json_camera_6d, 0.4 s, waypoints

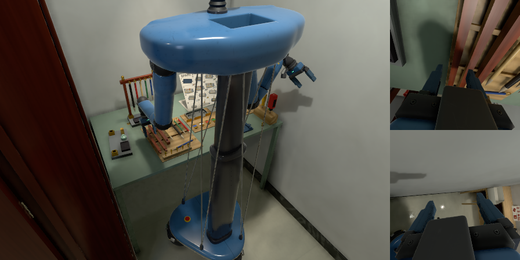R 661 -283 1386, 71 69 15, 37 -18 -91, 94. L -299 24 1571, 14 90 41, 87 -31 39, 55. Base. Camera 1851, -1 -79 -61
{"right": {"position": [0.661, -0.283, 1.386], "rotation": [0.602, -0.701, 0.383, 0.367, -0.184, -0.912], "gripper": 0.094}, "left": {"position": [-0.299, 0.024, 1.571], "rotation": [-0.482, -0.300, 0.823, 0.866, -0.310, 0.393], "gripper": 0.055}, "base": [0.000, 0.000, 0.000]}

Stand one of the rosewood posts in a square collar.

{"right": {"position": [0.661, -0.283, 1.386], "rotation": [0.602, -0.701, 0.383, 0.367, -0.184, -0.912], "gripper": 0.094}, "left": {"position": [-0.296, 0.060, 1.593], "rotation": [-0.481, -0.307, 0.821, 0.866, -0.314, 0.390], "gripper": 0.034}, "base": [0.000, 0.000, 0.000]}
